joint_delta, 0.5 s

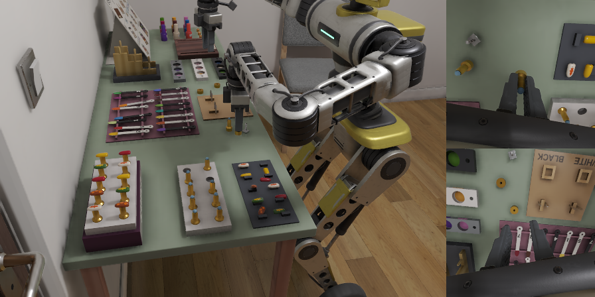R joints 105 79 -93 117 -82 100 -156, 360 -350 182, 1 0 -100, -26 97 0, 27. L joints 78 20 -83 110 80 -97 74, 355 18 82, 0 0 -100, 26 97 0, 10. Torso joints 365. Base. Camera 627 886 636, -21 -79 -57, -97 25 1

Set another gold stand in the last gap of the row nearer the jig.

L503633524419506516287490 B500500500
